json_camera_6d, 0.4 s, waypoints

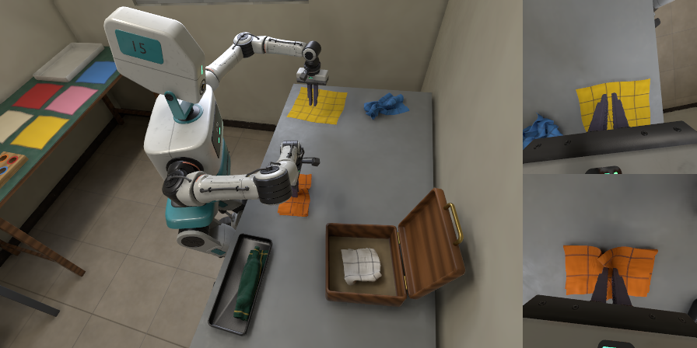R 137 76 1254, 14 61 78, -27 78 -57, 10. L 241 -333 1439, 15 62 77, -92 -21 34, 10. Base. Camera 1052, -15 -62 -77
{"right": {"position": [0.137, 0.076, 1.254], "rotation": [0.953, 0.125, -0.276, -0.267, 0.780, -0.567], "gripper": 0.010}, "left": {"position": [0.241, -0.333, 1.439], "rotation": [-0.374, 0.757, -0.535, -0.915, -0.210, 0.344], "gripper": 0.010}, "base": [0.000, 0.000, 0.000]}

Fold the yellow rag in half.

{"right": {"position": [0.136, 0.069, 1.246], "rotation": [0.954, 0.120, -0.273, -0.261, 0.779, -0.570], "gripper": 0.047}, "left": {"position": [0.242, -0.333, 1.439], "rotation": [-0.371, 0.758, -0.536, -0.918, -0.214, 0.333], "gripper": 0.010}, "base": [0.000, 0.000, 0.000]}
